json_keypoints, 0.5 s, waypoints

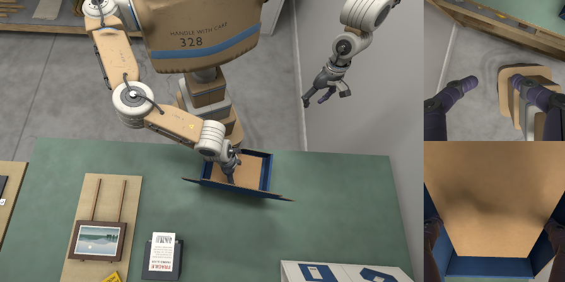R 507 -29 50, 17 29 -94, -86 50 0, 120, tips 0 -69 147, 0 68 148. L 388 296 177, 21 -4 -98, -1 -100 3, 39, tips 0 28 146, 0 -28 146. Base. Camera 594 -162 824, -28 10 -96, 32 95 1
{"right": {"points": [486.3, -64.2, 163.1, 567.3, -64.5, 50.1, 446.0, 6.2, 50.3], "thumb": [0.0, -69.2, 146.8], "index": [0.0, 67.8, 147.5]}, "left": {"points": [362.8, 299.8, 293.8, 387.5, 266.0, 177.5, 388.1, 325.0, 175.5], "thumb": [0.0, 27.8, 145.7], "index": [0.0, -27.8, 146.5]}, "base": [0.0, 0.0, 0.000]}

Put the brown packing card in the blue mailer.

{"right": {"points": [485.9, -65.0, 130.1, 560.7, -61.5, 17.3, 452.3, 1.8, 17.2], "thumb": [0.0, -61.3, 149.0], "index": [0.0, 53.9, 150.2]}, "left": {"points": [362.9, 299.6, 293.9, 387.5, 265.6, 177.6, 388.1, 324.9, 175.6], "thumb": [0.0, 27.9, 145.7], "index": [0.0, -27.5, 146.4]}}
